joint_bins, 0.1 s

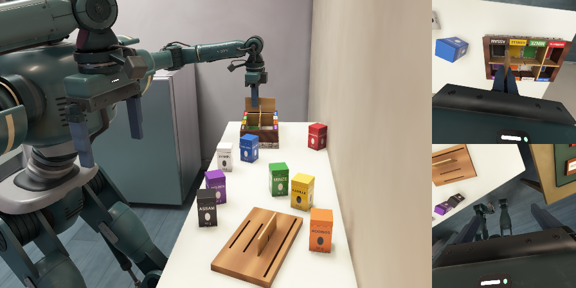R joints 130 50 -103 114 -59 97 -117, 366 -199 331, 0 0 -100, 0 -100 0, 110. L joints 116 103 -108 88 -96 97 -7, 289 630 157, 0 -1 -100, -14 99 -1, 3. Torso joints 313. Base. Camera 775 -619 557, -43 82 -39, 89 45 -5

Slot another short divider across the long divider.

128 128 128 128 128 128 128 255 125 127 128 114 128 124 125 1 128 128 128 128
